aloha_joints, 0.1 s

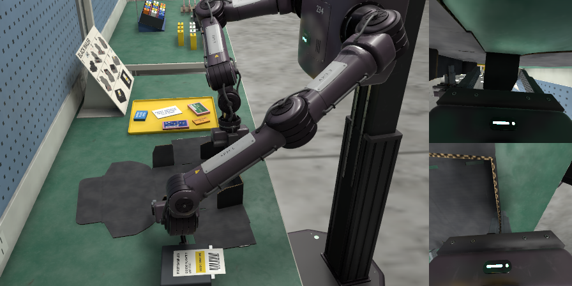R joints 78 21 -110 103 -58 -15 79, 371 3 45, 1 18 -98, -100 2 -1, 3. L joints 61 22 -93 25 -54 65 6, 575 141 46, -2 -90 -44, 100 -2 0, 90. Torso joints 795. Base. Camera 674 1089 806, -19 -83 -52, -97 23 -1
[1.070, 0.388, -1.628, 0.435, -0.950, 1.133, 0.100, 0.82, 1.368, 0.362, -1.928, 1.795, -1.006, -0.262, 1.385, 0.02, 0.795, 0.000, 0.000, 0.000]

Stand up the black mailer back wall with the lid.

[1.046, 0.425, -1.555, 0.490, -0.996, 1.070, 0.061, 0.82, 1.361, 0.359, -1.933, 1.783, -1.000, -0.255, 1.372, 0.01, 0.795, 0.000, 0.000, 0.000]
